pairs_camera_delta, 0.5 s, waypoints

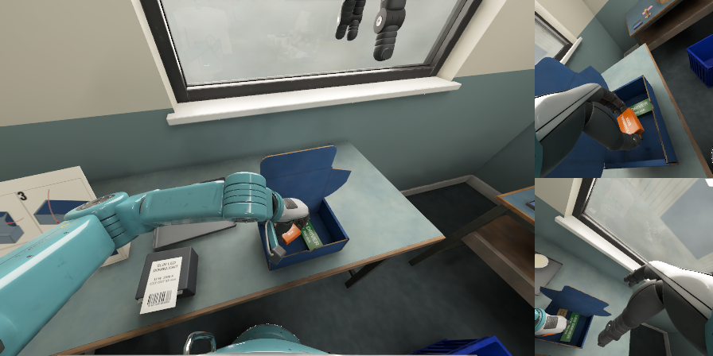R 108 -164 204, 0 69 72, 0 -72 69, 96, tips 15 -12 123, 21 106 124, 4 106 125. L 57 137 455, -1 71 70, -80 41 -43, 46, tips 16 -16 124, 21 -77 125, 4 -77 125. Base. Head 0 46. Camera 577, 0 -69 -72

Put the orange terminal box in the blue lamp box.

R: position x=+0 y=+0 z=+0 | L: position x=+15 y=+27 z=+42 rotation rx=+1.3 ry=+1.2 rz=+1.0 grip=-15 thumb thumb_x=+0 thumb_y=-9 thumb_z=-1 index index_x=+0 index_y=+6 index_z=-1 middle middle_x=+0 middle_y=+4 middle_z=-1
